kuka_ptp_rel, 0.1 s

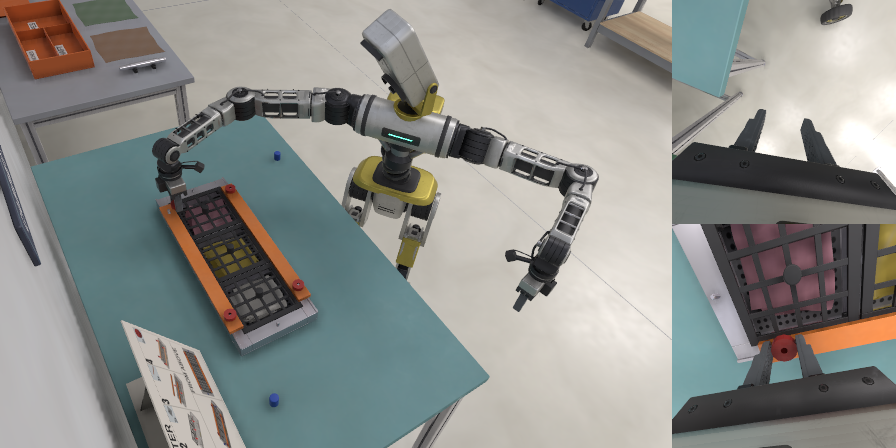R joints 81 73 -85 58 90 -85 -158, 425 -598 91, 0 0 -100, 62 79 0, 32. L joints 118 78 -119 93 -85 88 79, 410 461 152, 1 0 -100, -91 42 0, 50. Torso joints 445. Base. Camera 1375 147 1267, -67 -16 -73, -33 94 9

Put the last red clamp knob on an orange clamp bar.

R: PTP_REL {A1 -0.08, A2 -0.79, A3 0.05, A4 -1.54, A5 0.00, A6 0.07, A7 -0.75}
R: GRIP(20.3)
